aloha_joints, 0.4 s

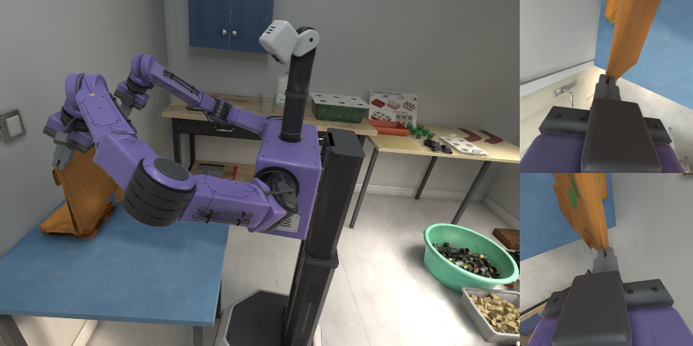R joints 93 19 122 72 -75 -124 -11, 652 -96 1153, 49 7 -87, 86 13 50, 3. L joints 128 47 74 92 -57 -100 -8, 602 247 1152, 49 7 -87, -86 -13 -50, 4. Torso joints 709. Base. Camera 59 788 1507, 8 -87 -49, -99 -14 9
[2.238, 0.821, 1.288, 1.605, -0.986, -1.737, -0.138, 0.04, 1.629, 0.327, 2.136, 1.260, -1.318, -2.164, -0.188, 0.04, 0.709, 0.000, 0.000, 0.000]

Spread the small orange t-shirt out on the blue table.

[2.220, 0.831, 1.294, 1.621, -1.008, -1.728, -0.130, 0.00, 1.609, 0.331, 2.140, 1.276, -1.333, -2.158, -0.188, 0.00, 0.716, 0.000, 0.000, 0.000]
